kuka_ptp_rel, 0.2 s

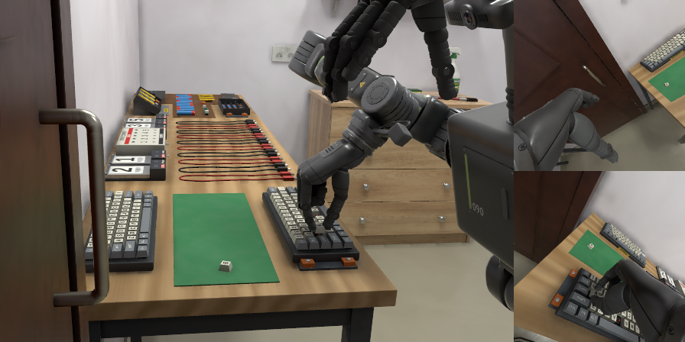R joints 132 20 -94 124 78 -90 107, 429 -6 54, 1 0 -100, 100 -5 1, 2, tips 15 34 124, 16 58 126, 6 44 67, -9 41 60, -22 41 54. L joints 153 55 -83 92 97 -106 39, 462 299 320, 0 0 -100, -100 0 0, 96, tips 15 12 123, 21 -106 124, 4 -106 125, -13 -107 122, -28 -104 102. Torso joints 128. Base. Camera 678 793 387, -17 -94 -29, -99 16 4

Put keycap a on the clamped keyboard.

R: PTP_REL {A1 0.01, A2 0.05, A3 -0.33, A4 0.15, A5 -0.13, A6 0.26, A7 0.16}
R: GRIP(0.2)
R: SET_thumb({thumb_x 0.1, thumb_y -0.9, thumb_z 0.4})
L: PTP_REL {A1 -0.09, A2 0.03, A3 -0.03, A4 0.08, A5 -0.01, A6 0.07, A7 0.04}
